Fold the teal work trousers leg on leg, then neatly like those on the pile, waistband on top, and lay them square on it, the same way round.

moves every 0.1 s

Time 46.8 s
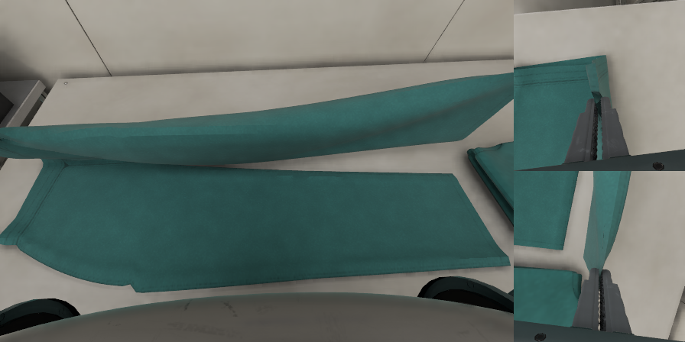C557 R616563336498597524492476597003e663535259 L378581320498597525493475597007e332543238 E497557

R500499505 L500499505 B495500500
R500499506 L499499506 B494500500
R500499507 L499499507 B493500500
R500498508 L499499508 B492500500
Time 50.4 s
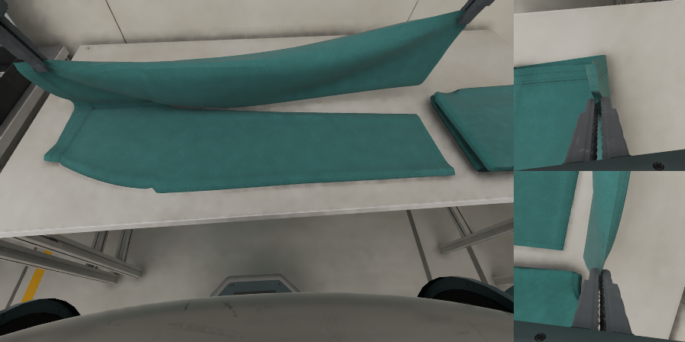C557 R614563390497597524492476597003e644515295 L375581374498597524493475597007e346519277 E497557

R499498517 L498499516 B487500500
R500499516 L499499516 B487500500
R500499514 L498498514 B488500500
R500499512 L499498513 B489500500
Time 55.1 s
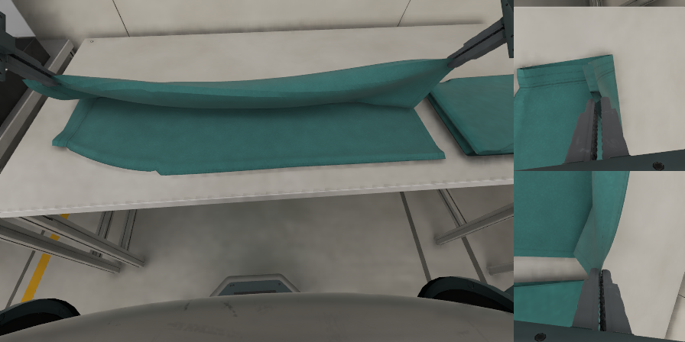C557 R615581374496587549493451587003e661535269 L376589369496587549493451587007e337531262 E497557

R501520468508500500500 L501517479508500501500
R502521469508500501500 L501517480508500501500
R502524469508500501500 L501518481508500500500
R502524470508500501500 L500519482508500500500
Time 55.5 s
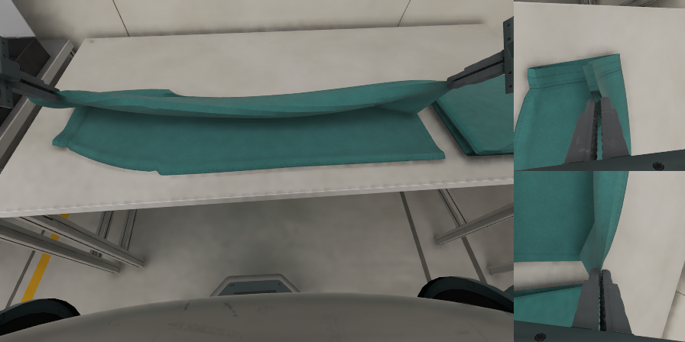C557 R615588365496582557494443582003e665545256 L376595363495582557494443582007e334539253 E497557

R501526471508500501500 L500520483508500500500
R501526473507500501500 L500520484508500501500
R501527476506500500500e501528465 L500521485506500501500
R501528477505500500500 L500521486505500501500
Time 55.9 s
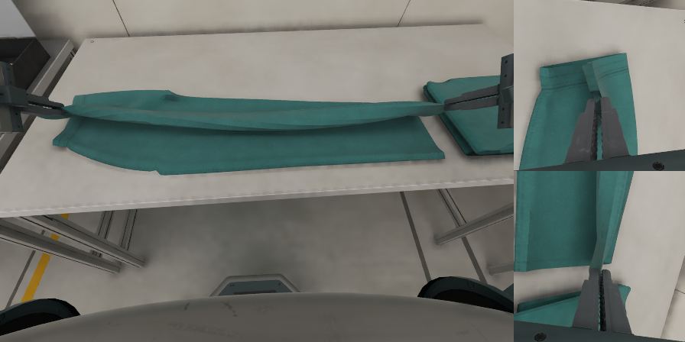C557 R616597356495577563494436577003e666555243 L376602358495577564494436577007e333545245 E497557

R500530479 L500522487
R500531481503500500500 L501523488503499500500
R501529483 L500522490
R501527485502500500500 L500520491503500500500
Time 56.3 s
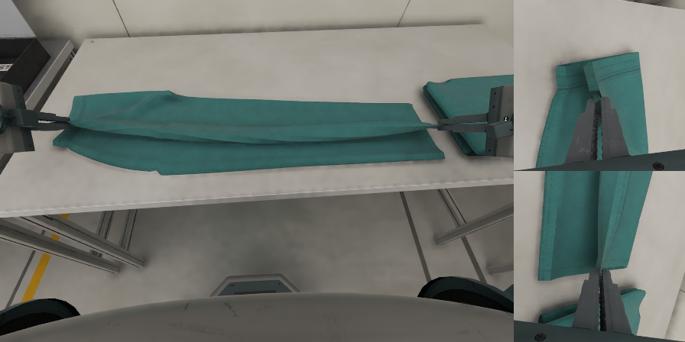C557 R616607350495575566494434575003e665561234 L376610355495575566494434575007e332549241 E497557

R501522488502500501500e498503485 L500517493
R500520490 L500514494
R500515493 L500511496501500500495
R500511495501500500500 L500508497
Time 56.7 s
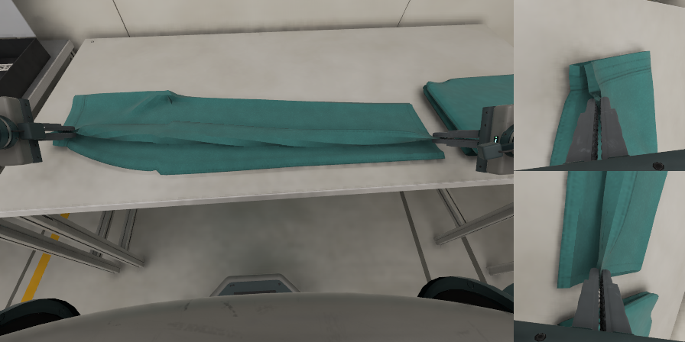C557 R616614347495574567494432573003e665562230 L376615353495574568494432573004e332550239 E497557

R500506496
hold
hold
hold
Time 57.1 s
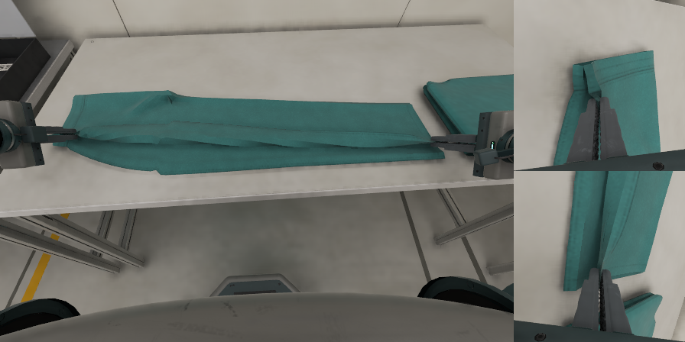C557 R616616346495573568494432573003e665563229 L376616352495573568494432573004e332551239 E497557

hold
L500499499
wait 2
R500498499501500500515 L500498498501500500514
R500497498501500500531 L500497497501500500530
R500495496 L500496495
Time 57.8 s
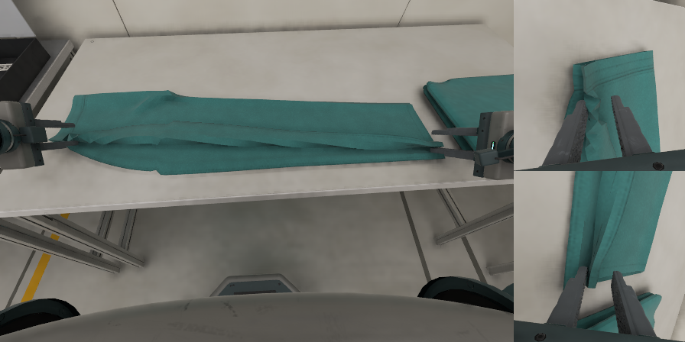C557 R616616346495573568494432573034e665563228 L376616352495573568494432573034e332551238 E497557

R500494494500500500514 L500494494500500500514
R501493492 L500493493
R501492491 L500492492
R501490489 L501490490
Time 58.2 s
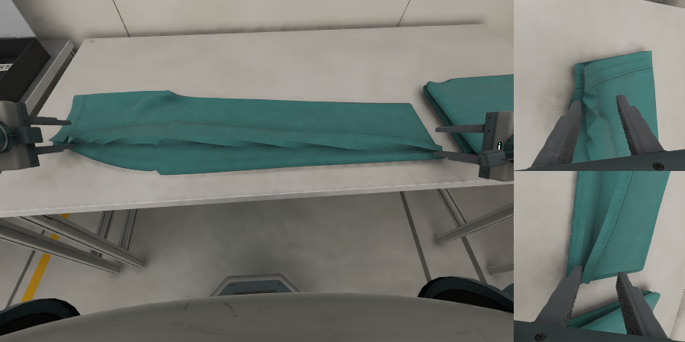C557 R616614344495573568495432573048e665564226 L376614350495573568494432573049e332552236 E497557

R500488488 L501487488
R500483485 L501483485
R501479484499500500500 L501479483
R502474482496500499500e499503492 L500474482496500500500
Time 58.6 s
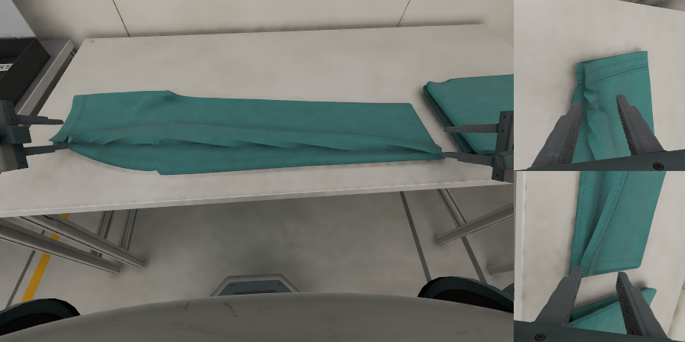C557 R616608339495573568495432573048e664565221 L377608345495573568494432573049e332553231 E497557

R501471483492500499500e502497504 L501471482492500500500
R501469485489500499500e504492515 L501469485489500499500
R500470488487500499500 L501470488487500499500
R500472491488500499500 L501472492488500499500
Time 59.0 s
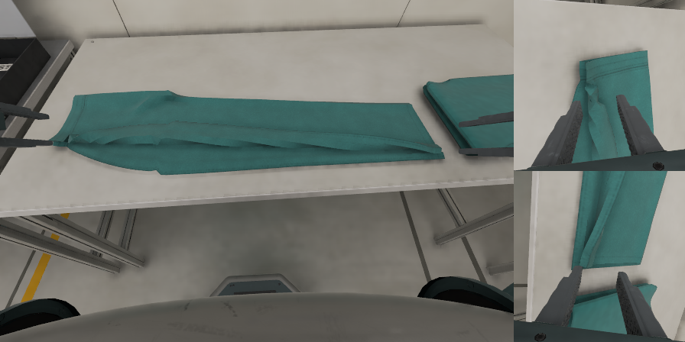C557 R616599334496581559494441581048e664563224 L377599341495581559494441581049e332552231 E497557

R500476494490500499500 L501476494489500499500
R500485496493499500500 L501484496
R500492498
hold
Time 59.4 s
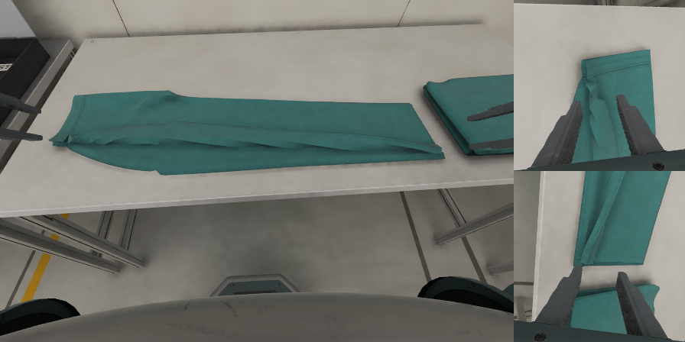C557 R616594333495585552493448585048e665560230 L377594339496585552493448585049e332549235 E497557

hold
hold
L500499500
hold
hold
R500500500 L499499500
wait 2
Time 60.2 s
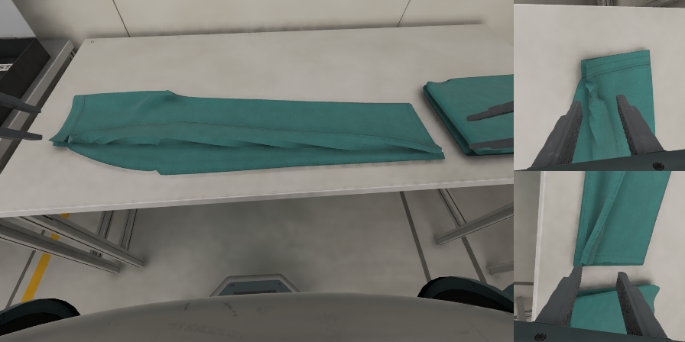C557 R616594333495585552493448585048e665559231 L377594340496585552493448585049e332549235 E497557

hold
L500500499
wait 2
R496500500499501499500 L504500500499500500500
R491501501 L508500502498500500500
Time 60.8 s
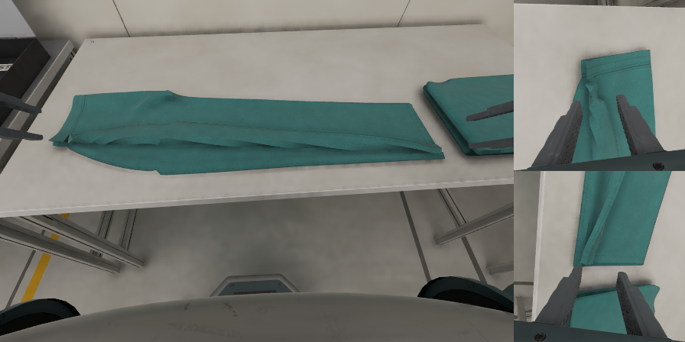C557 R616594334496585552493448585048e666559231 L377594340496585552493448585049e332549236 E497557

R483502503497500499500 L514502504497500500500
R476503505496500500500 L519503506496500500500
R469504506494500500500 L525504508494500500500
R463505508493500500500 L530505509493500499500
